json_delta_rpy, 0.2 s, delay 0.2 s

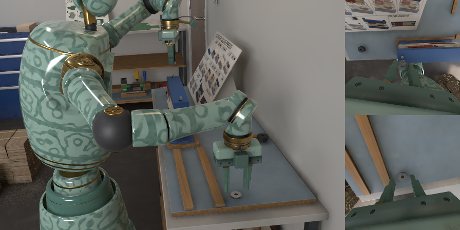R 499 -467 48, 0 0 -100, 100 -2 0, 40. L 406 100 242, 0 0 -100, -28 -96 0, 27. Base. Camera 279 -1198 572, 8 92 -39, 99 -11 -5

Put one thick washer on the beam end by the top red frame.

{"left": {"position": {"x": 0.8, "y": 1.1, "z": -19.6}, "grip": 0.21}}
